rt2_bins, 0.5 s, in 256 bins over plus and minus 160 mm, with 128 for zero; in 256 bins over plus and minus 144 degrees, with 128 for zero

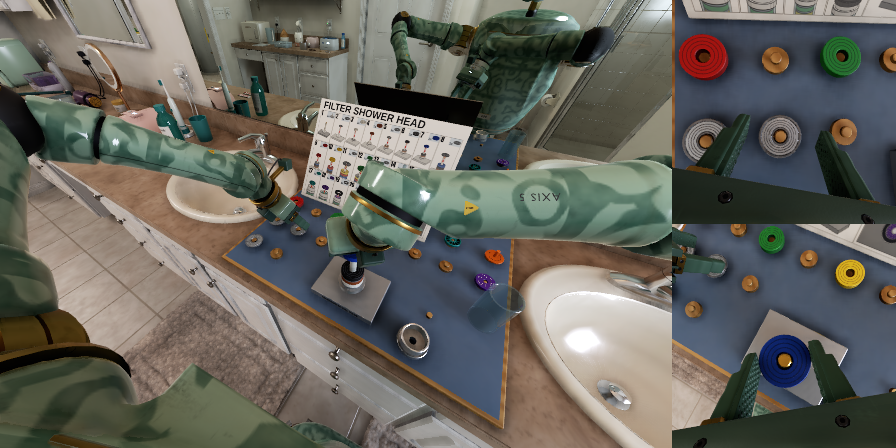R 413 112 166, 39 26 -88, 56 -83 0, 47. L 519 318 64, 44 -19 -88, -36 -93 2, 64. Base. Camera 157 34 494, 64 29 -71, 42 -91 0

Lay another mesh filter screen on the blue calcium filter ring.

0 129 128 92 128 128 128 160 127 127 104 128 128 128 106 128 128 128
